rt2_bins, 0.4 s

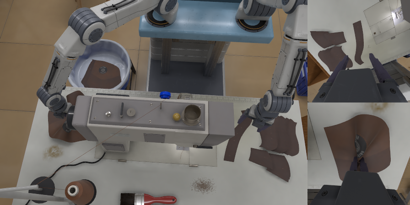R 669 -560 20, -1 1 -100, -9 -100 -1, 8. L 698 184 152, 0 0 -100, -36 -93 0, 66. Camera 1018 -156 1122, -37 -3 -93, -7 100 -1

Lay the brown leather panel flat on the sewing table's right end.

0 129 128 128 128 128 128 241 128 128 128 128 128 128 43
